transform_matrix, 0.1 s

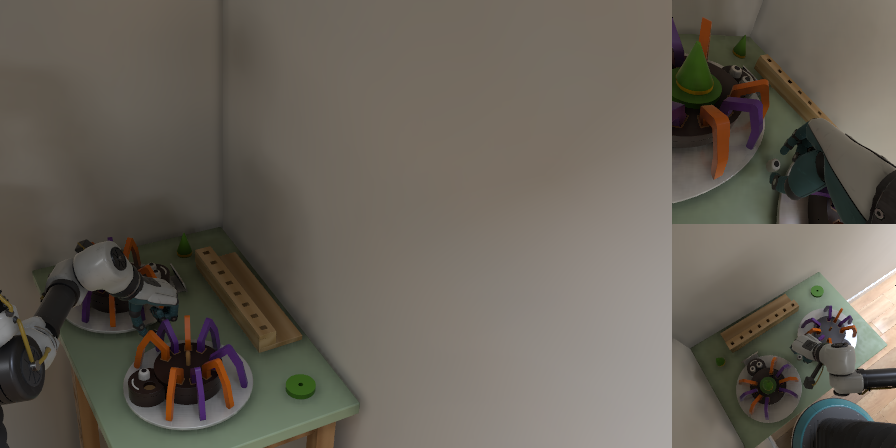R 302 -370 38, 0 0 -100, 78 -62 0, 18, tips 15 24 124, 16 70 126, 7 44 74, -10 40 66, -21 39 60. Base. Camera -977 -865 1156, 84 10 -54, 16 -98 7
matrix: 0.623 0.782 -0.003 0.302 0.782 -0.623 0.000 -0.370 -0.001 -0.002 -1.000 0.038; gripper: 0.018; thumb: 0.015 0.024 0.124; index: 0.016 0.070 0.126; middle: 0.007 0.044 0.074; ring: -0.010 0.040 0.066; little: -0.021 0.039 0.060
base: 0.000 0.000 0.000

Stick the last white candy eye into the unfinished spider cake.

matrix: 0.623 0.782 -0.002 0.302 0.782 -0.623 0.000 -0.371 -0.001 -0.002 -1.000 0.027; gripper: 0.017; thumb: 0.015 0.025 0.124; index: 0.015 0.069 0.126; middle: 0.007 0.043 0.074; ring: -0.010 0.040 0.065; little: -0.022 0.039 0.059
